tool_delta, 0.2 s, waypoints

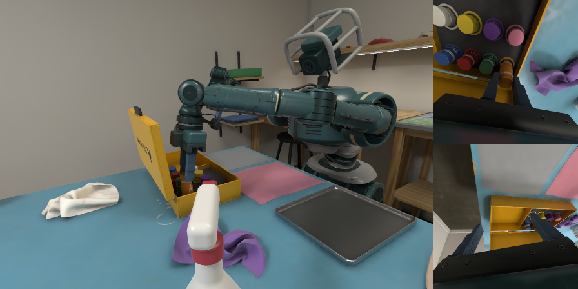R -57 172 912, -33 86 -38, 76 0 -65, 100. L -94 239 542, -16 98 -9, 47 0 -88, 27. Base. Camera 338, -2 29 96, 100 6 0

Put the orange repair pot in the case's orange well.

R500500500 L501500505500500500494
